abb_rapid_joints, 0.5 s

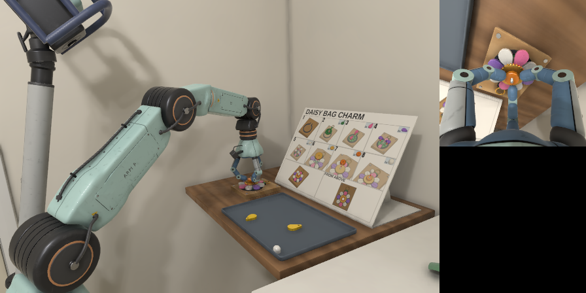R joints -25 34 56 -6 77 -58, 573 245 40, 1 -1 -100, 11 99 -1, 27, tips 0 -21 132, 18 11 132, -19 11 132. Torso joints 63. Base. Camera 27 -596 390, 45 87 -22, 88 -47 -7
MoveAbsJ [-24.8,34.3,56.5,-6.3,76.7,-58.1], vmax, fine, tool0;
g_MoveTo 26.6;
Set_thumb [0.0,-21.1,132.4];
Set_index [18.0,11.5,132.4];
Set_middle [-18.7,10.6,132.4];
Set_torso [63.1];
Set_base [0.0,0.0,0.0];

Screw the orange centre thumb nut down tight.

MoveAbsJ [-24.7,34.3,56.4,-6.0,76.7,-117.8], vmax, fine, tool0;
g_MoveTo 17.3;
Set_thumb [0.0,-16.1,132.4];
Set_index [14.0,8.4,132.4];
Set_middle [-14.8,8.7,132.4];
Set_base [-0.1,0.1,0.0];
